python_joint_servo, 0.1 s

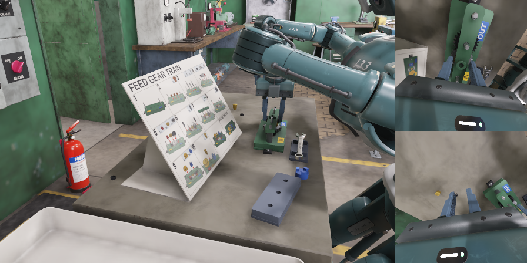R joints 120 75 -105 114 -77 100 -18, 380 -349 987, 1 0 -100, -84 54 0, 26. L joints 107 -9 -96 92 -73 81 8, 315 -136 930, 0 0 -100, -100 0 0, 38. Torso joints 317. Base. Camera 260 812 1274, 29 -88 -39, -95 -30 -2
right.servo_j([2.099, 1.302, -1.825, 1.992, -1.342, 1.743, -0.309])
right.gripper.move(0.026)
left.servo_j([1.870, -0.157, -1.678, 1.601, -1.275, 1.412, 0.146])
left.gripper.move(0.038)
torso.move(0.317)
base.move(0.000, 0.000, 0.000)

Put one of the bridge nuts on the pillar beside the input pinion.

left.servo_j([1.883, -0.152, -1.662, 1.602, -1.262, 1.427, 0.144])
left.gripper.move(0.044)
